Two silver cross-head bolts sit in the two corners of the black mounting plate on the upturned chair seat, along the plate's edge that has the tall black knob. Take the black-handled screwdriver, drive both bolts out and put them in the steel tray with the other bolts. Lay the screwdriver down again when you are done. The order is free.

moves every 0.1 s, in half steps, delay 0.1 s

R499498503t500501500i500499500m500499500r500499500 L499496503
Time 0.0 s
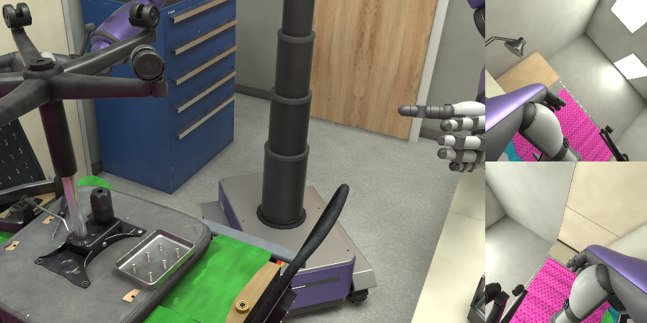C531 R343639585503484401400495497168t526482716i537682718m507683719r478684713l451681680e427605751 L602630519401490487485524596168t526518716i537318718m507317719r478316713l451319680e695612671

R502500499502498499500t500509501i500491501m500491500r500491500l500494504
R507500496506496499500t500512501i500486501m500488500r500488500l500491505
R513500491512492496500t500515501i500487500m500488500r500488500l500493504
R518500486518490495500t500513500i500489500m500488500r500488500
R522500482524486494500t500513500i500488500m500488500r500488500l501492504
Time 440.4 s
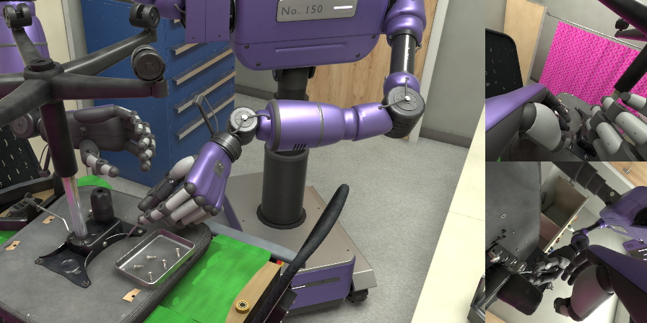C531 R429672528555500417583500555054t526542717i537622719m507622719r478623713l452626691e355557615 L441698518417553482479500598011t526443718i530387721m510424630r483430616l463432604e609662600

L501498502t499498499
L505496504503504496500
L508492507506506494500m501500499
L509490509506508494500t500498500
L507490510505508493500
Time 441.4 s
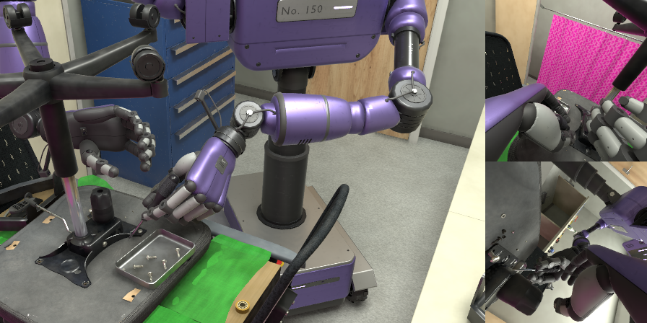C531 R429672528555500417583500555054t526542717i537622719m507622719r478623713l452626691e355557615 L443697520419558490485496599009t526442718i528389721m512424630r483430616l463432604e612656597

Li499505500m500500501
Li500504500
Li500504500m499500500
Li501505500
hold
Li501505500
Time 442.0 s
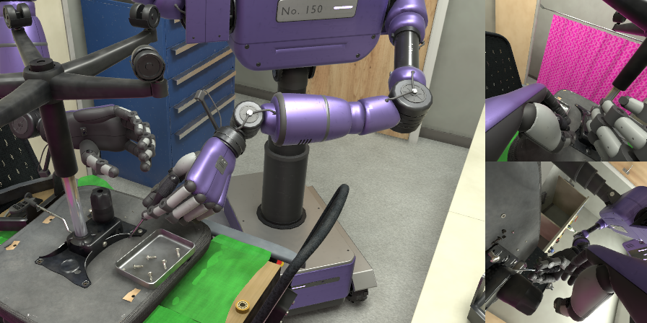C531 R429672528555500417583500555054t526542717i537622719m507622719r478623713l452626691e355557615 L443697520419558490485496599007t526443718i528396721m511424630r483430616l463432604e612656597

Li500504500
Li500506500
Lt501496499i501504498r500500499
Lt501489497i501510496m500500495r500499495l501499497
Lt502483496i503515494m500501494r500500495l501499495
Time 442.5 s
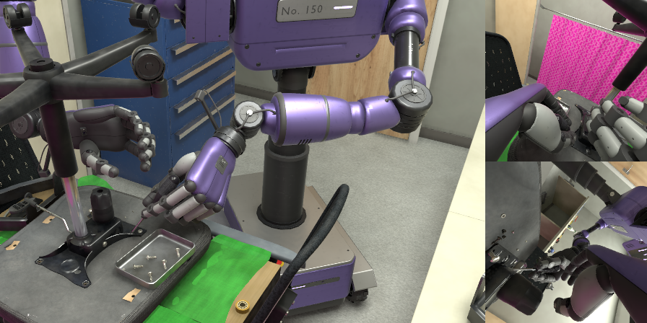C531 R429672528555500417583500555054t526542717i537622719m507622719r478623713l452626691e355557615 L443697520419558490485496599005t526443718i528400721m511424630r483430615l463432604e612656597

Lt501489497i501511496m500501494r500500495
Lm500500494r500500495l501499496
Li501511497m500500494r500499495l501499496
Lm500500495r500499495l501499496
Lm500500495r500499495l500499496
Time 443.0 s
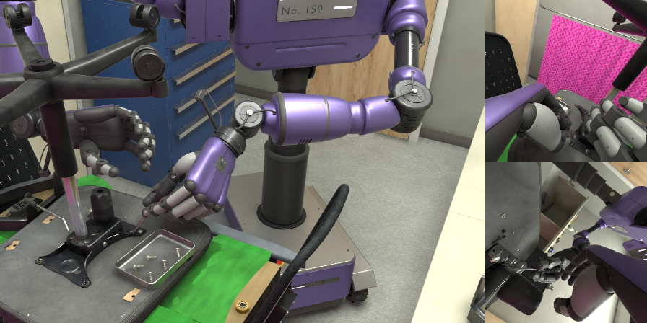C531 R429672528555500417583500555054t526542717i537622719m507622719r478623713l452626691e355557615 L443697520419558490485496599003t527442717i528402720m511423620r483429607l463430596e613656597

Lm500500495r499499495l500499496
Lm500500495r499499495l500499496
Lm500500495r499499496l500499496
Lm500499495r500498497l500499497
hold
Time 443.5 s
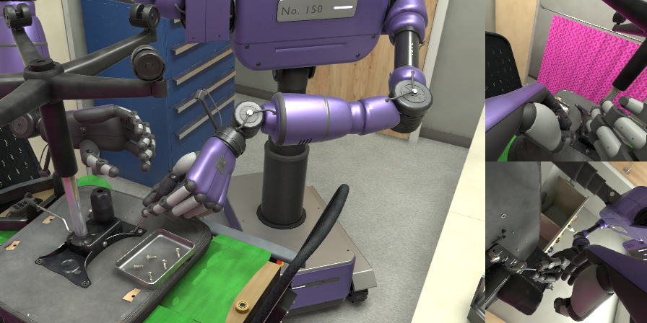C531 R429672528555500417583500555054t526542717i537622719m507622719r478623713l452626691e355557615 L443697520419558490485497599004t526442717i528402720m511422614r483428599l462428590e613656597

Lm500499497r500497499
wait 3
L499500503
hold
hold
L499496503
L502490504
L505484504
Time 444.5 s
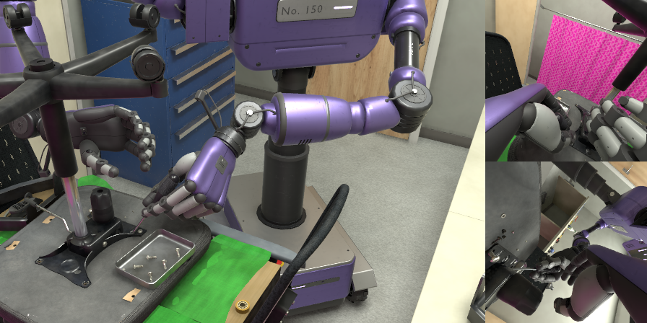C531 R429672528555500417583500555054t526542717i537622719m507622719r478623713l452626691e355557615 L443697520419558490485496599004t526442717i528402720m511420610r483425598l462427589e613656597

L506478503e511482492
L512478505502506495500t500491498i501509497r499499499e519466485
L519480506503514489500t500492498e527450479
L528480506505520484500t500494499i501507498e534432475
L532480505506522481500t501494498i502508497e533420473
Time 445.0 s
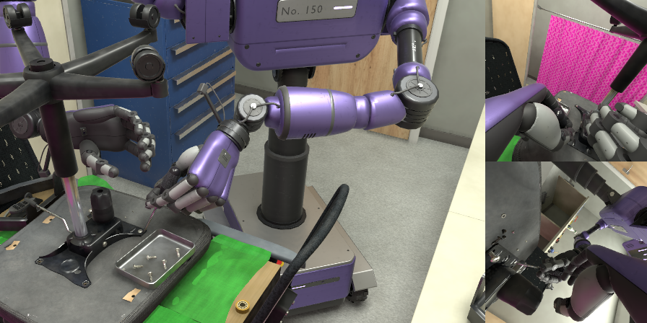C531 R429672528555500417583500555054t526542717i537622719m507622719r478623713l452626691e355557615 L447692522421561495490496599000t527433715i529410717m511421610r482425598l462427589e618646593

L535480506505526479500t501493498i502509497e530412475
L534482509507528478500t501492498e524416481
L535484506507526478500i501509497e516440487
L534490509507526478500e508470494
L531496511505526479500t500491498e500480496
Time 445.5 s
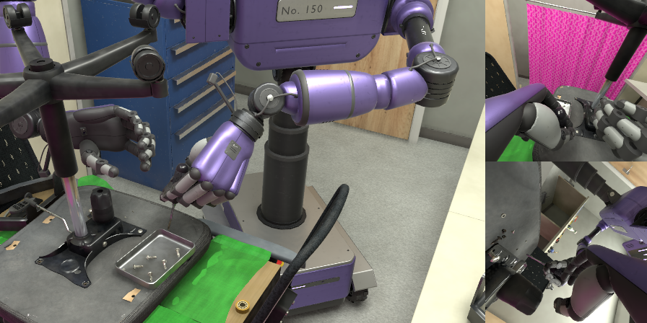C531 R429672528555500417583500555054t526542717i537622719m507622719r478623713l452626691e355557615 L456689524435574514511491599000t527433715i530411717m511421610r482425598l461427589e623629589

L526498511505524479500
L522500511504520482500i501510497
L517504511502516487500t501490497
L510504506501508493500i502511496
L506502503t501489497i502512496
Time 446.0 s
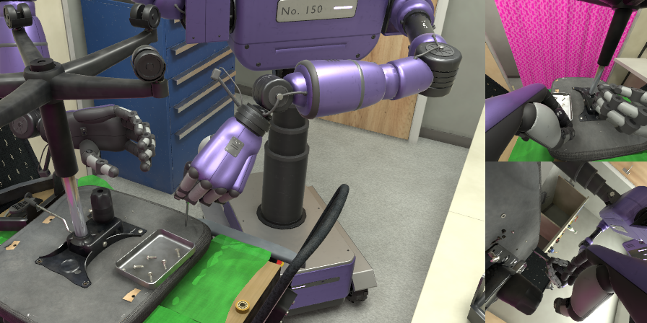C531 R429672528555500417583500555054t526542717i537622719m507622719r478623713l452626691e355557615 L463690527449582528528485595000t527433716i529411718m511421609r482425598l461427589e623623588

hold
hold
L499506503500496504500
L499506503500494509500
L496508502499490519500
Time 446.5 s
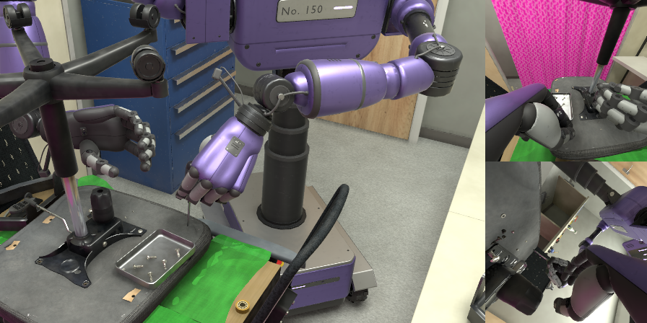C531 R429672528555500417583500555054t526542717i537622719m507622719r478623713l452626691e356557615 L463690527448581527527486595000t527433716i530412718m511421609r482425598l461427589e624625588

L494510501499486528500t501488496
L495512503499484532500e545586517
L494510506498484535500e544600524
L494508506497482538500i502512496e536618533
L492510506497482538500e525632543
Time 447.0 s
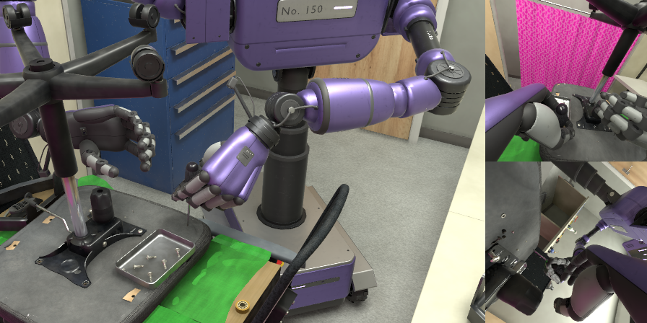C531 R429672528555500417583500555054t526542717i537622719m507622719r478623713l452626691e356557615 L461691526426566517517494598000t527433716i530412718m511421610r482425598l461427589e635646593

L491508505498482539500t499501501i499497501m500503520r500505518l502505516e516622548
L491510505500484538500t499499501e508610550
L489506506497484538500t500498501e499614557
L493508504498482535500t500496501e486620567
L495508503498482535500t500499500i500501500e478618573
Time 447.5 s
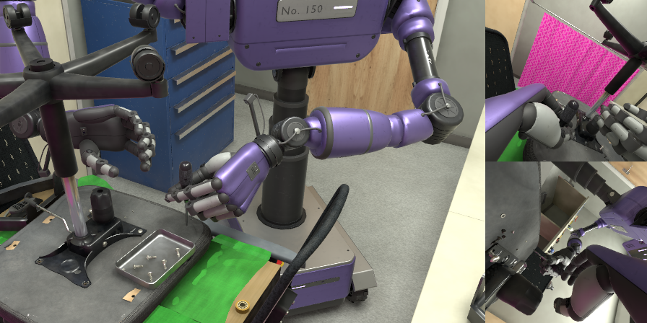C531 R429672528555500417583500555054t526542717i537622719m507622719r478623713l452626691e356557615 L457691525408539504504499600000t526433718i529408720m511424629r482430616l463432604e636675606

L495506503498484530500t501494498i501507498m500500498r500500497l500499498e471604574
L496506505499488523500t501489496i502514495m500501494r500500495l501500495e472582562
L496504505500492518500t501485495i503516494r500500495l501499495
L499504503m500500494r500500495l502499496e485534526
Lt501485495m500500494r500499495l501499496e492514511
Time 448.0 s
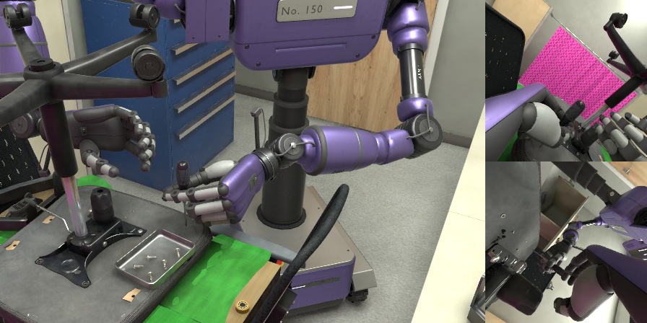C531 R429672528555500417583500555054t526542717i537622719m507622719r478623713l452626691e356557615 L456691525402520495495500600000t527431717i529411719m511425624r483430611l463431600e631692618

Lm500500495r500499495l501499496
Lm500500495r500499495l500499496e498500501
Lm500500495r500499495l500499496
Lm500500495r500499495l500499496
Ri500501500 Lm500499495r500499495l500499496
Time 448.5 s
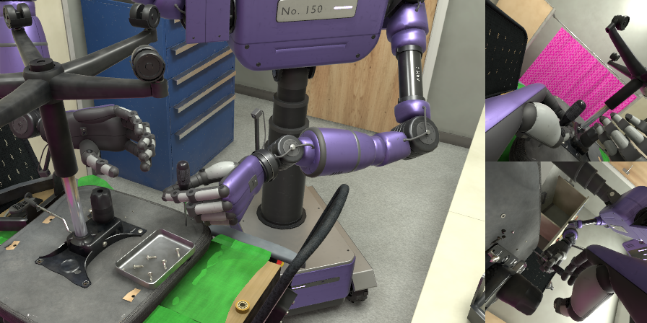C531 R429672528555500417583500555054t526542717i537622719m507622719r478623713l452626691e355557615 L456691525402520494494500600000t527431717i530411719m511424615r483429603l463429593e631693619

Rt526509501i501519502m500509503r500502501 Lr499498497l500499497
Rt570544486i504562495m500546507r499523504l498508500 Lm500498497r499498498l500498498
Rt588579459i507595475m500601492r496570498l491530496 Lm500498498r499497498
Rt561602432i508600452m501623463r493600479l483561481 Ll500499499
Rt500600425i505557466m501584463r494591464l482571465 Lt500487495i502513495r500498499
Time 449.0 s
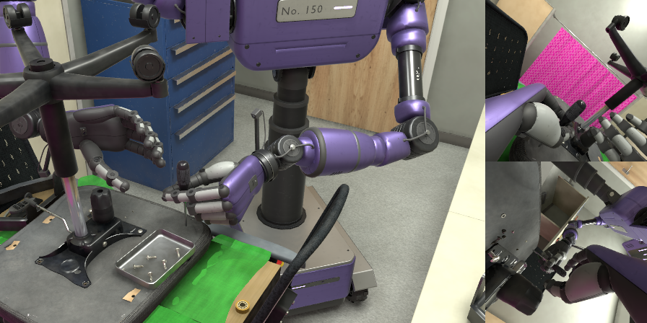C531 R429672528556500417583500556075t612599693i542703706m506699722r475672716l446647689e355557615 L456691525402520494494500600000t527431717i530411719m511422610r482426598l462427589e631693619

Rt479563452i502523482l488554465
Rt485524480i501508493m500513487r499521483l498517487 Lt500488495i502512495
Rt498499503i500471519m500493505r499508492l500504497 Li502511496
Rt502479520i495382524m501412535r502459525l502484513 Lt500488495r500499499l499500500
Rt488462535i490334469m501328500r508364521l510423526 Lt500489495i502510496
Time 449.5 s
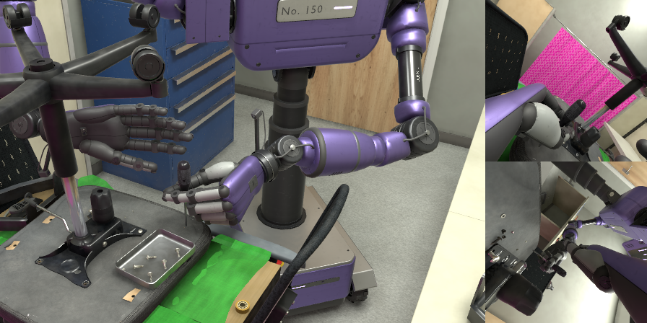C531 R429672528555500417583500555038t604675635i546726692m507754692r470745679l432708657e356557615 L456691525402520494494500600000t527431716i530411719m511421610r483425598l461427589e631693619

Rt466448537i491373413m502333425r512325453l525365487
Rt462458526i495451413m503406398r510377401l526380431 Lt501490496r501500500l501500500
Rt470480511r504460407l526442418 Li502509497
Rt489492503m500498482l508494451 Lt501490496i502508497
Rt497495501m500501490l501501490 Lt500491496
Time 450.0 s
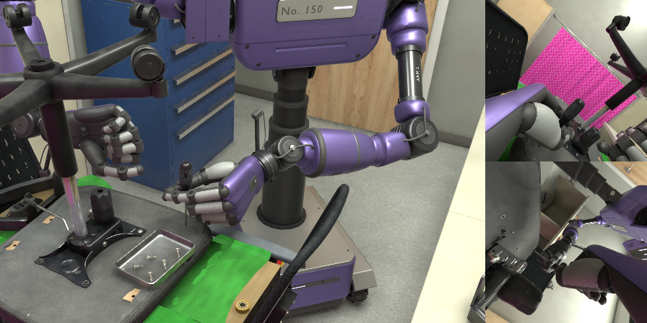C531 R429672528555500416584500555000t562620678i536573613m510569621r483566608l462563605e355557615 L456691525402519494494500600000t527432715i531411718m511421610r484424598l460427589e631694619

Rt499494502m500502492r500500499l501501497 Lr499500500
Rt499487510i500491520m500500501r500499502l500500498 Li501507497
Rt497463528i500499567m499497534r500495523l501496506 Lt500491496i501506497
Rt483415541i503548602m498544590r498517577l501498546 Lt500492496
Rt473398529i507609586m498601596r493580604l495539586
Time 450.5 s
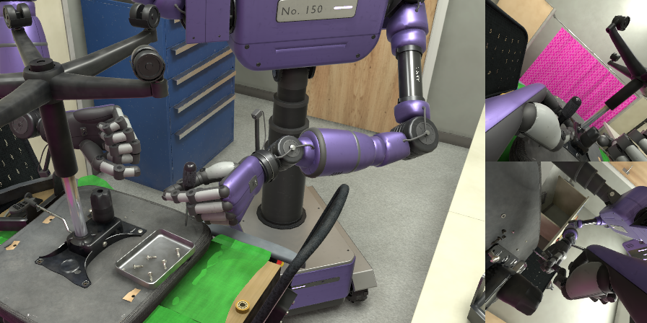C531 R429672528555500417583500555000t562590700i534563657m509565636r483561619l463561603e355557615 L456691525402519494494500600000t527432714i532411718m511421610r483425598l460427589e631694619

Rt471413509i502606537r496608580l486605575 Li501505498
Rt479447494i498560501m499569516r498597529l488607535
Rt489476494i497520495m500528500l495574494
Rm500515499r500520497l501523492
R502498504t499505500i499498500m500496499r500501498l502491504 Lt499495498i500504499m500499498r500499498l500499499
